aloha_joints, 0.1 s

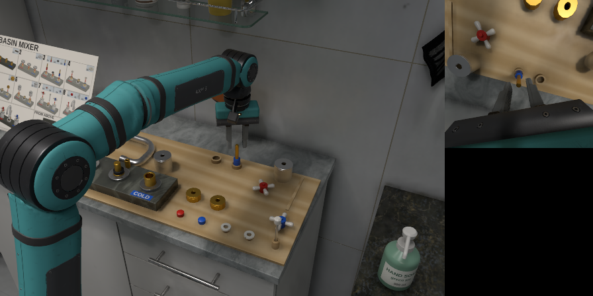R joints 23 8 93 0 79 -39, 683 -264 92, 0 0 -100, -28 96 0, 30. Base. Camera -285 -425 779, 80 17 -58, 20 -98 -1
[0.400, 0.135, 1.617, -0.005, 1.387, -0.681, 0.27, 0.000, 0.000, 0.000]

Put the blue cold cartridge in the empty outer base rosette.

[0.401, 0.139, 1.650, -0.005, 1.349, -0.682, 0.27, 0.000, 0.000, 0.000]
